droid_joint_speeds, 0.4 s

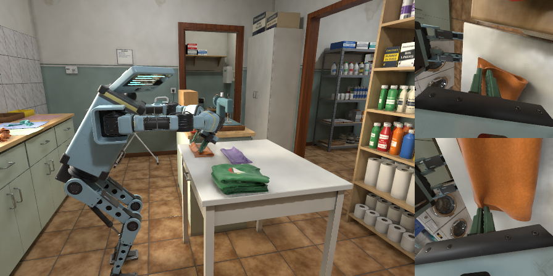R joints 122 8 -99 53 115 -109 -43, 536 -90 862, -53 -8 -85, 85 -2 -53, 3. L joints 120 19 -94 61 -64 105 -46, 540 136 863, -52 -8 -85, 85 -3 -52, 10. Torso joints 341. Base. Camera 246 -1447 1291, 23 94 -25, 97 -24 1

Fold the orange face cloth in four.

[0.04, 0.03, -0.07, 0.09, 0.07, 0.05, 0.04, 0.73, 0.00, 0.04, 0.00, 0.09, 0.01, -0.02, 0.05, 0.73, 0.001, 0.000, 0.000, 0.000]
